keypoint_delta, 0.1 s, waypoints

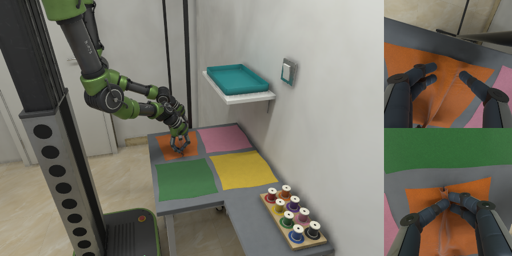R -81 741 1081, 0 100 0, -98 0 -21, 0, tips 0 -6 142, 12 8 144, -12 9 145. L -100 739 1277, 1 100 0, 93 -1 37, 38, tips 0 28 146, 12 -27 147, -12 -27 147. Base. Camera 777, -2 50 87, 100 3 0

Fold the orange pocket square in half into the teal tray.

R500499500t500514493i500490496m500489495 L491500498505500500496500500t500501500i500500500m500499500 B500499500
